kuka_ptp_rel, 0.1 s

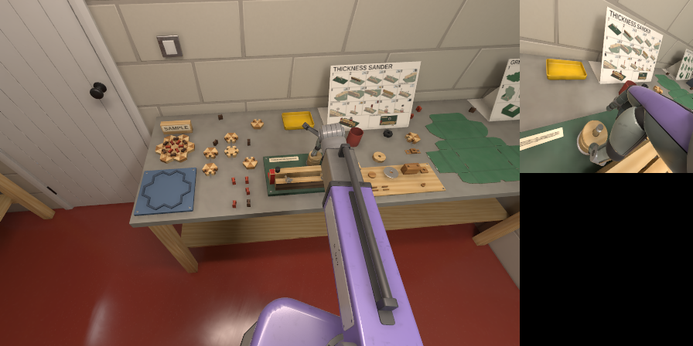R joints -17 86 103 -14 -49 48, 731 193 120, 7 25 -97, 94 -34 -2, 41, tips 15 6 122, 15 88 122, 6 36 87, -9 31 79, -18 32 70. Torso joints 696. Base. Camera 26 197 828, 57 20 -80, 33 -94 0

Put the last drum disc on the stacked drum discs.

PTP_REL {A1 1.50, A2 0.09, A3 6.2, A4 0.52, A5 -0.26, A6 -2.04}
GRIP(41.2)
